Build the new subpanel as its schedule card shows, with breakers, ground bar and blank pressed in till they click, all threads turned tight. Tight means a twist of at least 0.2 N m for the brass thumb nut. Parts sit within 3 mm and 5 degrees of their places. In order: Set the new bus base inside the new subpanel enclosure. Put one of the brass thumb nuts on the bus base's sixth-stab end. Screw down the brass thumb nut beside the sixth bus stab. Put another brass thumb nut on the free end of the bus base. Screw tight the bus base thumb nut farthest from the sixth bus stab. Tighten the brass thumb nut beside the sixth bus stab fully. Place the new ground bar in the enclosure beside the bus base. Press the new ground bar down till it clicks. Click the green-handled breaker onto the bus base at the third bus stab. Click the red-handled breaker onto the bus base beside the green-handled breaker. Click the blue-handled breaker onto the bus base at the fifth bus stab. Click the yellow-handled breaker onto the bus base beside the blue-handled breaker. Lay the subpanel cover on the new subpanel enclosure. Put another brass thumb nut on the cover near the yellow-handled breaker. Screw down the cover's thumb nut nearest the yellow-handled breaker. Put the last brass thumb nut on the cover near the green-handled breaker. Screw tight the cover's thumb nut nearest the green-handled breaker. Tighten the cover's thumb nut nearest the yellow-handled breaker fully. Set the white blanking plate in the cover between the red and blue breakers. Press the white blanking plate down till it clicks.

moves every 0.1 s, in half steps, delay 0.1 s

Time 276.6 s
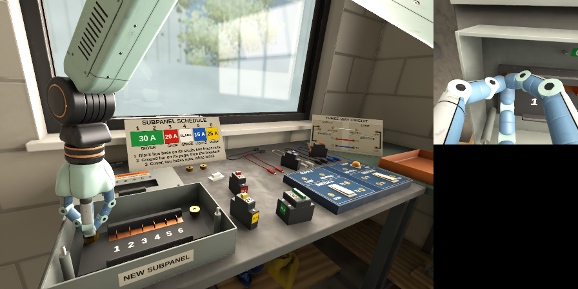C517 R441572332492600498599508494000t500494643i508501643m497504643e505451307

hold
R505500495
R505482495497494497500t500506497i489497495m507494495
R500480498496460499500t500492501i503504500m494502500
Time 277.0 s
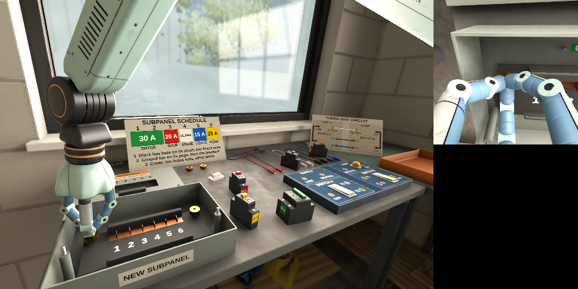C517 R441571332492600498599508492000t500494644i507502643m496504643e506451306

R500488502495424503500t500484503i513509503m485507503
R500498502495406505500t500484503i513509503m485507503
R500500502494402507500
R500500502494402509500
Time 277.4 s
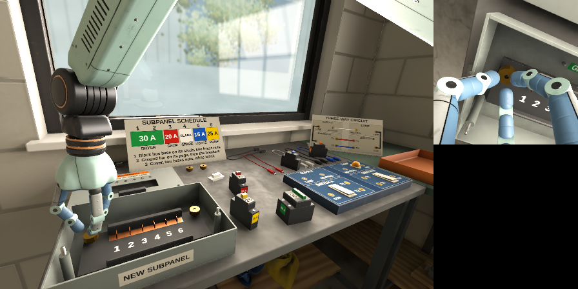C517 R442569332494599491592509538021t500480646i516509646m485509646e506451308

R500502500493404513500
R500502502493402515500i501501500
R500500502493408515500
R500500500496442509500
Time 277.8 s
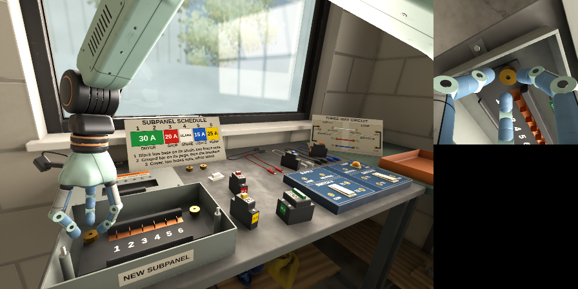C517 R442569332495598483542518589031t500476647i520512647m480512647e506454310

hold
hold
hold
R500516500
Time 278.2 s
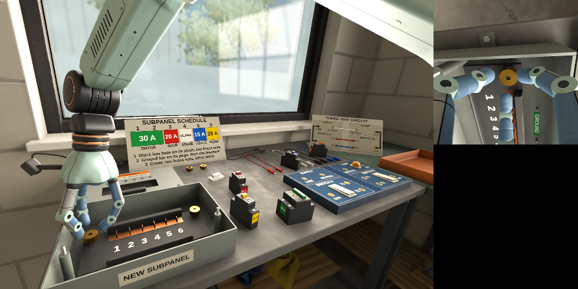C517 R442569332496598480517521596032t500476647i521512647m480512647e505455311

R500530500
R498524500
hold
R500500500
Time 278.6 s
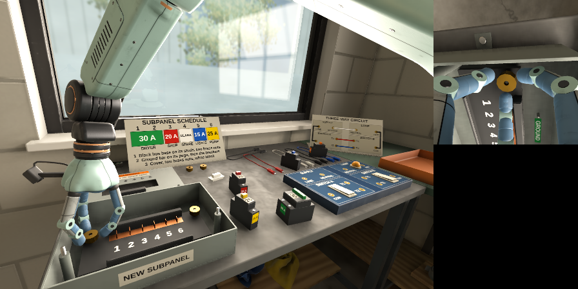C517 R441573332496598480518521596032t500476647i521512647m480512647e504457312

hold
hold
R500506500
R500512500500498500500
R500510500500490500500
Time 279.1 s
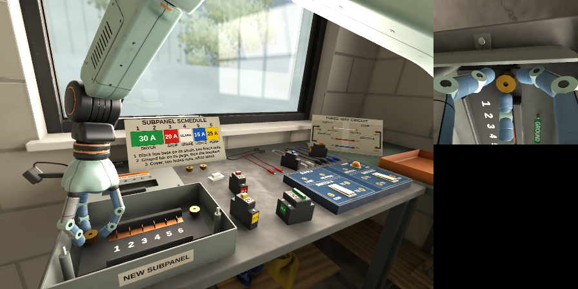C517 R441573332496598480518521596032t500476647i521512647m480512647e504457312

R500504500500482500500
hold
R500502500500496500500m499501500
Rm500502500
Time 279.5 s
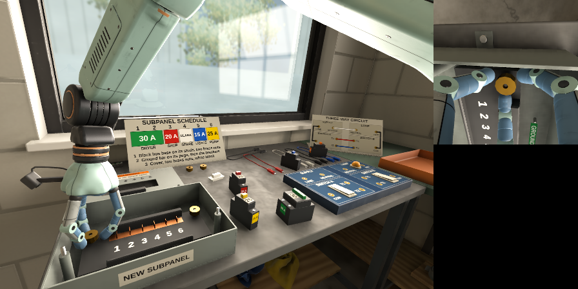C517 R442574332498598479510521597031t500476647i521512647m479511646e503459312

Rt500506500i491495500m504499500
Rm509496501
Rt500506500i495497500m504499501
Rt500501499m506498499
